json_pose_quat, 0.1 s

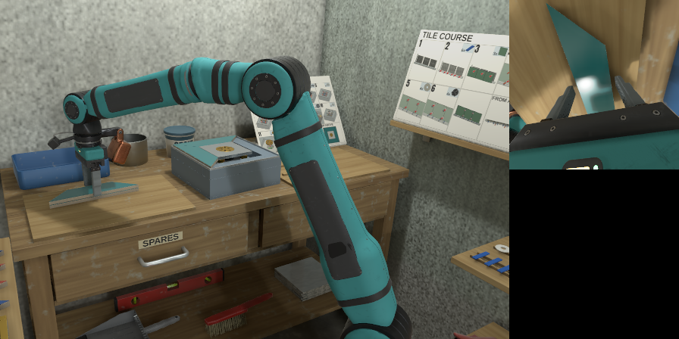R 745 436 37, 0 0 -100, 100 6 0, 74. Camera -466 682 517, 79 -51 -34, -53 -85 3
{"arm": {"position": [0.745, 0.436, 0.037], "rotation": [0.001, -0.686, -0.727, 0.001], "gripper": 0.074}}

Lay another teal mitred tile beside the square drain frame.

{"arm": {"position": [0.746, 0.436, 0.037], "rotation": [0.000, -0.686, -0.728, 0.002], "gripper": 0.048}}
